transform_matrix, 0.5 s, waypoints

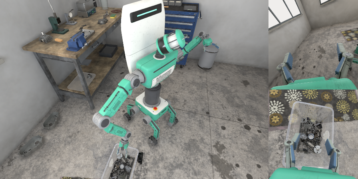R 175 -583 263, 24 -51 -83, -91 -43 0, 76. L 226 584 879, 80 -55 -23, -58 -80 -14, 116. Base. Camera 662 -838 1611, -53 47 -70, 68 73 -2
right matrix: 0.354 -0.905 0.236 0.175 -0.748 -0.425 -0.509 -0.583 0.561 0.003 -0.828 0.263; gripper: 0.076
left matrix: 0.113 -0.585 0.803 0.226 -0.247 -0.800 -0.547 0.584 0.962 -0.137 -0.235 0.879; gripper: 0.116
base: 0.000 0.000 0.000

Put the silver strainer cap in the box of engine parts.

done
